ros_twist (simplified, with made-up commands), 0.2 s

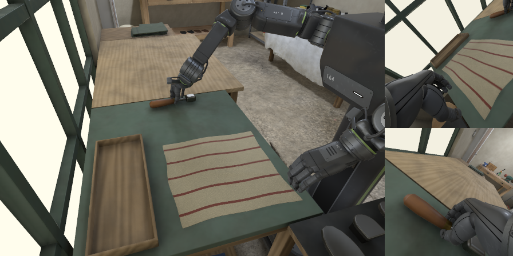R 617 -321 19, 17 2 -98, 10 -99 0, 19, tips 13 25 104, 18 57 105, 3 56 105, -10 52 102, -23 53 92. L 419 248 115, 0 -7 -100, -99 17 -1, 44, tips 13 -11 104, 18 -68 106, 3 -68 105, -10 -69 102, -23 -70 92. Base. Camera 751 518 527, -19 -77 -61, -97 25 0

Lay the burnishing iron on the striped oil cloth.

right_twist: {linear: {x: -0.003, y: 0.022, z: 0.104}, angular: {x: 0.00, y: 0.01, z: 0.07}}
right_gripper: {position: 0.004}
right_thumb: {thumb_x: 0.000, thumb_y: 0.000, thumb_z: 0.000}
right_index: {index_x: 0.000, index_y: 0.000, index_z: 0.000}
right_middle: {middle_x: 0.000, middle_y: 0.000, middle_z: 0.000}
right_ring: {ring_x: 0.000, ring_y: 0.000, ring_z: 0.000}
right_little: {little_x: 0.000, little_y: 0.000, little_z: 0.000}
left_twist: {linear: {x: 0.000, y: 0.000, z: 0.000}, angular: {x: 0.00, y: 0.00, z: 0.00}}
left_gripper: {position: 0.044}
left_thumb: {thumb_x: 0.000, thumb_y: 0.000, thumb_z: 0.000}
left_index: {index_x: 0.000, index_y: 0.000, index_z: 0.000}
left_middle: {middle_x: 0.000, middle_y: 0.000, middle_z: 0.000}
left_ring: {ring_x: 0.000, ring_y: 0.000, ring_z: 0.000}
left_little: {little_x: 0.000, little_y: 0.000, little_z: 0.000}
cmd_vel: {linear: {x: 0.000, y: 0.000}, angular: {z: 0.00}}
